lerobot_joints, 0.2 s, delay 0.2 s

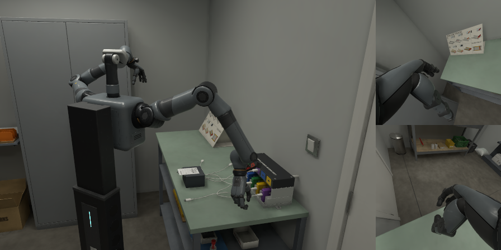R joints -20 124 -60 92 -55 36 -19, 137 -689 941, 26 -32 -91, -95 10 -30, 11, tips 17 27 108, 26 66 109, 6 44 75, -13 40 67. L joints 77 81 -33 121 86 -97 58, 521 207 1385, 0 0 -100, -100 0 0, 96, tips 17 13 122, 29 -106 123, 6 -107 125, -18 -107 121. Torso joints 767. Base. Camera -961 -962 1668, 84 45 -30, 47 -88 1
{"right_j1.pos": -20.0, "right_j2.pos": 124.2, "right_j3.pos": -60.5, "right_j4.pos": 92.3, "right_j5.pos": -54.6, "right_j6.pos": 35.9, "right_j7.pos": -19.4, "right_grip.pos": 11, "right_thumb_x.pos": 17.2, "right_thumb_y.pos": 27.2, "right_thumb_z.pos": 107.7, "right_index_x.pos": 25.7, "right_index_y.pos": 65.7, "right_index_z.pos": 109.1, "right_middle_x.pos": 5.6, "right_middle_y.pos": 43.5, "right_middle_z.pos": 75.0, "right_ring_x.pos": -13.1, "right_ring_y.pos": 40.1, "right_ring_z.pos": 66.6, "left_j1.pos": 76.6, "left_j2.pos": 80.6, "left_j3.pos": -33.3, "left_j4.pos": 121.4, "left_j5.pos": 85.8, "left_j6.pos": -97.4, "left_j7.pos": 57.7, "left_grip.pos": 100, "left_thumb_x.pos": 16.9, "left_thumb_y.pos": 12.7, "left_thumb_z.pos": 121.9, "left_index_x.pos": 29.1, "left_index_y.pos": -106.0, "left_index_z.pos": 123.5, "left_middle_x.pos": 5.6, "left_middle_y.pos": -106.9, "left_middle_z.pos": 124.6, "left_ring_x.pos": -18.0, "left_ring_y.pos": -107.0, "left_ring_z.pos": 121.0, "t1.pos": 766.6, "forward.pos": 0.0, "left.pos": 0.0, "turn_left.pos": 0.0}

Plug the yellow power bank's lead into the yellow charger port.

{"right_j1.pos": -21.5, "right_j2.pos": 121.1, "right_j3.pos": -52.4, "right_j4.pos": 93.1, "right_j5.pos": -50.5, "right_j6.pos": 50.0, "right_j7.pos": 8.5, "right_grip.pos": 12, "right_thumb_x.pos": 17.8, "right_thumb_y.pos": 26.4, "right_thumb_z.pos": 108.1, "right_index_x.pos": 26.1, "right_index_y.pos": 66.1, "right_index_z.pos": 109.3, "right_middle_x.pos": 5.6, "right_middle_y.pos": 43.5, "right_middle_z.pos": 75.1, "right_ring_x.pos": -13.5, "right_ring_y.pos": 40.2, "right_ring_z.pos": 66.2, "left_j1.pos": 76.6, "left_j2.pos": 80.6, "left_j3.pos": -33.2, "left_j4.pos": 121.5, "left_j5.pos": 85.8, "left_j6.pos": -97.5, "left_j7.pos": 57.7, "left_grip.pos": 100, "left_thumb_x.pos": 16.9, "left_thumb_y.pos": 12.7, "left_thumb_z.pos": 121.9, "left_index_x.pos": 29.1, "left_index_y.pos": -106.0, "left_index_z.pos": 123.5, "left_middle_x.pos": 5.6, "left_middle_y.pos": -106.9, "left_middle_z.pos": 124.6, "left_ring_x.pos": -18.0, "left_ring_y.pos": -107.0, "left_ring_z.pos": 121.0, "t1.pos": 766.6, "forward.pos": 0.0, "left.pos": 0.0, "turn_left.pos": 0.0}
